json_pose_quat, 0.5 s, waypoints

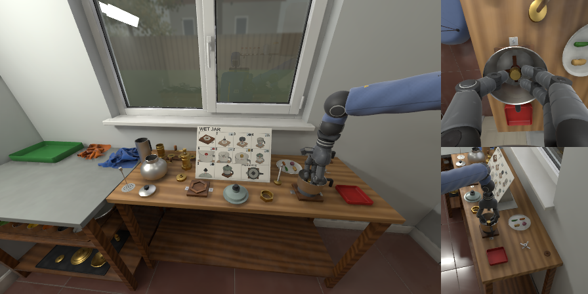R 598 -543 100, -1 0 -100, 92 -40 -1, 24, tips 0 -24 177, 15 23 178, -15 23 178. Base. Camera 144 -23 576, 86 -15 -49, -17 -98 0
{"arm": {"position": [0.598, -0.543, 0.100], "rotation": [0.002, -0.835, -0.550, 0.006], "gripper": 0.024, "thumb": [0.000, -0.024, 0.177], "index": [0.015, 0.023, 0.178], "middle": [-0.015, 0.023, 0.178]}, "base": [0.000, 0.000, 0.000]}

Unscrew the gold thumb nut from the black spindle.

{"arm": {"position": [0.597, -0.543, 0.092], "rotation": [0.001, -0.835, -0.550, 0.005], "gripper": 0.025}}
